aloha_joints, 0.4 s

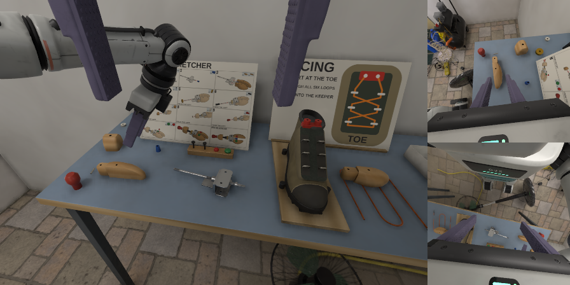R joints 156 1 -106 69 -24 104 -113, 303 34 377, 0 0 -100, 0 100 0, 128. L joints 116 15 -118 65 97 -103 -51, 568 255 141, 2 52 -86, 100 -3 1, 40. Torso joints 240. Base. Head 4 36. Camera 158 6 426, 81 6 -58, 8 -100 0
[2.017, 0.270, -2.060, 1.137, 1.691, -1.799, -0.892, 0.31, 2.721, 0.014, -1.843, 1.198, -0.423, 1.813, -1.977, 1.00, 0.240, 0.000, 0.000, 0.000, 0.076, 0.620]

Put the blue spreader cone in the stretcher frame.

[1.921, 0.201, -2.191, 1.260, 1.297, -1.553, -1.028, 0.31, 2.720, 0.014, -1.843, 1.200, -0.422, 1.812, -1.977, 1.00, 0.241, 0.000, 0.000, 0.000, 0.076, 0.620]
